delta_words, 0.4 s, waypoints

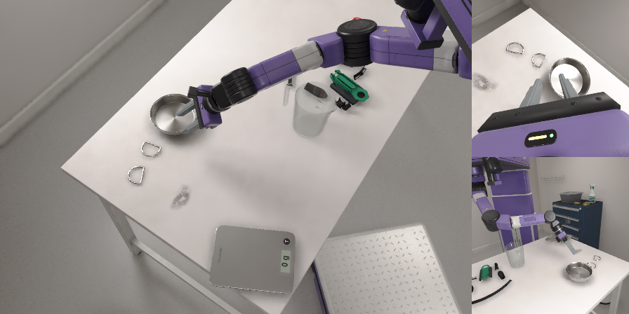R -139 1076 750, -60 79 13, -23 -33 91, 42. Camera 1187, 1 86 51, 100 -1 0

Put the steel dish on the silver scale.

R left 12 down 17 away 7 cw 2 tipleft 1
